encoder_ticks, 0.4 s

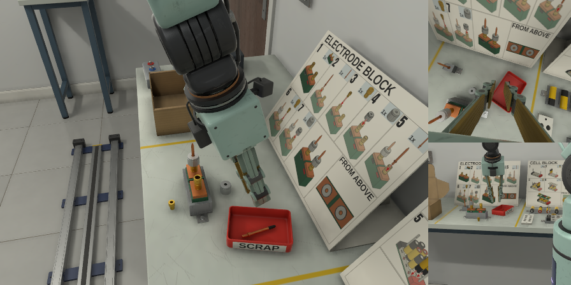R joints 47 36 121 -54 13 -95, 482 -577 90, 4 -31 -95, -99 -17 1, 27. Torso joints 151. Camera 41 -412 574, 77 -15 -62, -20 -98 -1
2584,2459,3424,1438,2196,965,27,151

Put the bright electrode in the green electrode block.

2534,2463,3442,1077,2228,1378,27,151
